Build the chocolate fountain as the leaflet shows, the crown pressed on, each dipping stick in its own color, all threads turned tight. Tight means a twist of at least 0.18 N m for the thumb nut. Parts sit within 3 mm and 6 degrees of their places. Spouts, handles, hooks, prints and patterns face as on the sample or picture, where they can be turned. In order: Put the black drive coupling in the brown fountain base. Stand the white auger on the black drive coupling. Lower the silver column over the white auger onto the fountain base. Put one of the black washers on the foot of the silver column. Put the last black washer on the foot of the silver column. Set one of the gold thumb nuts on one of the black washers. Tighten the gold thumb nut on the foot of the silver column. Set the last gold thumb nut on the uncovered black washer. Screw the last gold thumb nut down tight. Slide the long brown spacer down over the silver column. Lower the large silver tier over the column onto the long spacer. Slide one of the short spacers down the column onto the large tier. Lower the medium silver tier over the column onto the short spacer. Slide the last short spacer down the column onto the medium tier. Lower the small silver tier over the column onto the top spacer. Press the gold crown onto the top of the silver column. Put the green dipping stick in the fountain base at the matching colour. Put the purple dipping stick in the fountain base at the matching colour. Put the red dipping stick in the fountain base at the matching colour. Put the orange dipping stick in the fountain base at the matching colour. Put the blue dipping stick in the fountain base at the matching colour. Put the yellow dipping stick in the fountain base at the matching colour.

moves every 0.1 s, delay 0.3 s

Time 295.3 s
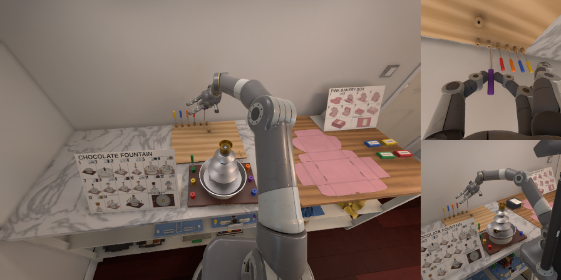C546 R493641462470583547407485468008t500484675i530604673m500515678r470603673e541564336

R519490467479531503500
R518492469480531501500
R518493469480532500500
R518493470481532499500
R518496470482533496500
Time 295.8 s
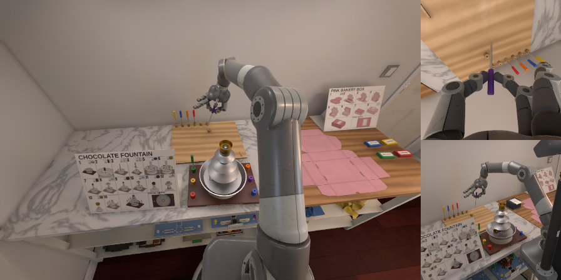C546 R505632441481595526409473530008t500484675i530604673m500515678r470603673e538554327

R517497471482533495500
R517498471483533493500
R518499471484533491500
R518500470486533490500
R517501470487533489500
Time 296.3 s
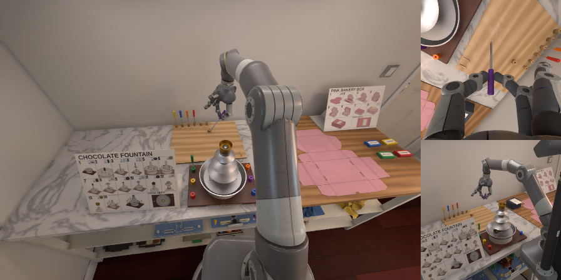C546 R516629424492600501445495584008t500484675i530604673m500515678r470603673e533552325

R518502470487532487500
R519504469487532485500
R519506468488532483500
R520506467490531482500
R521508464491530480500
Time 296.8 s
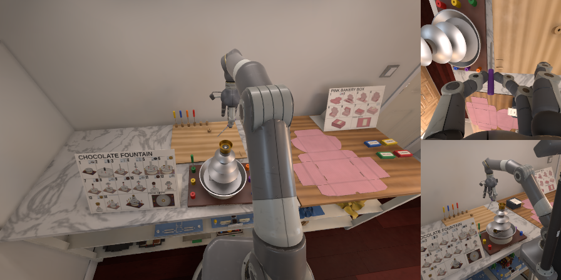C546 R526629407504597477507523597008t500484675i530604673m500515678r470603673e529552325

R522511462491529479500
R524514460492527479500
R525518458493525479500
R525521458494520481500
R523523462496515485500e492497494
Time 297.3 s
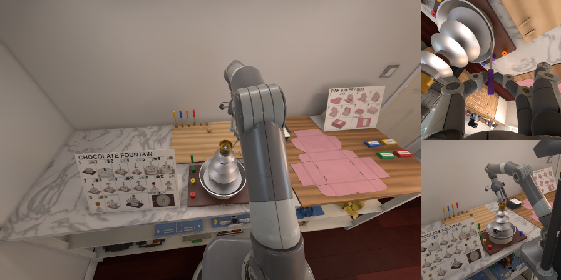C546 R538632387516587454568524569008t500484675i530604673m500515678r470603673e525550322

R519525470498509490500
R514525477498505494500
R508522487499502497500
R503518495
R500513499
